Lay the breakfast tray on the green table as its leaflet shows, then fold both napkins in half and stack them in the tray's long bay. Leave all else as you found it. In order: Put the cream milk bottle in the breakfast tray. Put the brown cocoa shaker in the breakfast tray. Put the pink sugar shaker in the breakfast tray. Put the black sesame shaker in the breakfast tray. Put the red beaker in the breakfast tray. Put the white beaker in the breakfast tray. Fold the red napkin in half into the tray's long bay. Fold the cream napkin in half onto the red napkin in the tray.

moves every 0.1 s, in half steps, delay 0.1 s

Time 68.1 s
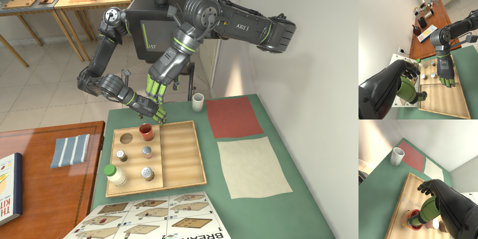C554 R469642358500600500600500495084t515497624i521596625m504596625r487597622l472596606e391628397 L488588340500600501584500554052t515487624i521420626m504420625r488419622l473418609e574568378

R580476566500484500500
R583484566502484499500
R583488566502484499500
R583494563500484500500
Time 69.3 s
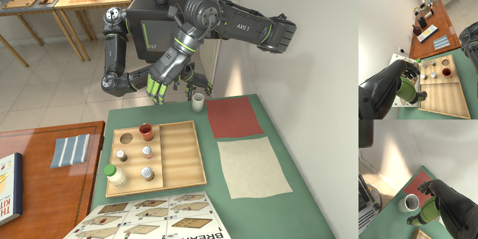C554 R520645395499600501596501528084t515497624i521596626m504596625r487597622l473594607e426621385 L488588340500600501584500554052t515487624i521420626m504420625r488419622l473418609e573568378

R501508504499498498500
hold
hold
R498514501t500504500i500496500m500496500r500496500l499500500e493496498
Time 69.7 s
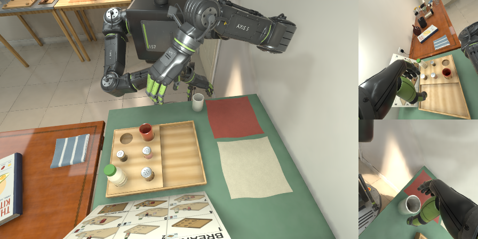C554 R521647396500600500595500530084t515497624i521596626m504596625r487597622l473594607e426620385 L488588340500600501584500554052t515487624i521420626m504420625r488419622l473418609e573568378

R498534501t500508501i500497500m500498500e488488495
R497546503t500503500i500497500m500497500r500497500e486490496
R497548503t500509501i500496501m500498500e489496499
R498540501t500499500i499500500m501500500e493504501
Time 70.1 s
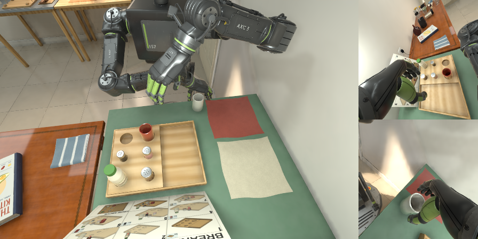C554 R521655396500600500595500530075t515503625i521593626m504593625r488593622l473592608e424618384 L488588340500600501584500554052t515487624i521420626m504420625r488419622l473418609e573568378

R498526501i500500499m500499500
R497512503i500501499
hold
hold
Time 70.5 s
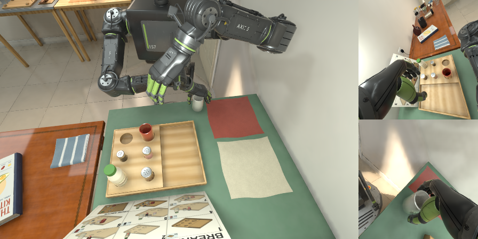C554 R520661396500600500595500530075t515502625i521592625m504592625r488593622l473592608e423619384 L488588340500600501584500554052t515487624i521420626m504420625r488419622l473418609e573568378

R500498503
Rt500503500i500493501m500495500r500495500l500494501
Rl500494501
R498498501i500494500m500495500r500495500l500495500
Rt500503500i500497500m500495500r500495500
Ri500497500m500495500r500495500
